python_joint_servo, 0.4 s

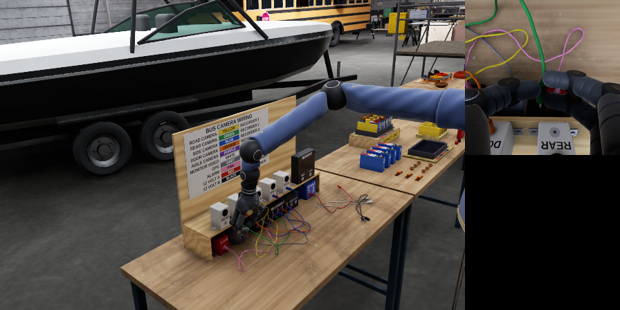R joints 93 31 -114 81 -67 -3 83, 910 -259 147, 13 -9 -99, 53 85 -1, 3, tips 0 -14 159, 15 10 160, -15 13 161. Torso joints 907. Base. Camera 553 1134 1012, 26 -90 -35, -97 -26 -5
arm.servo_j([1.623, 0.540, -1.998, 1.408, -1.168, -0.052, 1.441])
arm.gripper.move(0.003)
arm.move_thumb(0.000, -0.014, 0.159)
arm.move_index(0.015, 0.010, 0.160)
arm.move_middle(-0.015, 0.013, 0.161)
torso.move(0.907)
base.move(0.000, 0.000, 0.000)

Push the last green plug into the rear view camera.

arm.servo_j([1.619, 0.487, -2.019, 1.270, -1.127, 0.005, 1.287])
arm.gripper.move(0.000)
arm.move_thumb(0.000, 0.001, 0.150)
arm.move_index(0.015, -0.001, 0.154)
arm.move_middle(-0.015, -0.002, 0.153)
torso.move(0.906)
